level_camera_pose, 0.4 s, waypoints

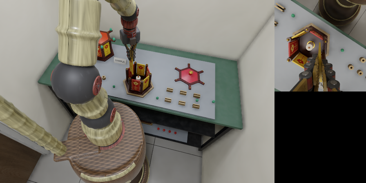R -24 713 684, 1 100 0, -94 1 -35, 4. Base. Camera 1039, 1 84 54, 100 -2 0
R494678421501600500406501465004 B500500500

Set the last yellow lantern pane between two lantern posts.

R489682423500600500404500473000
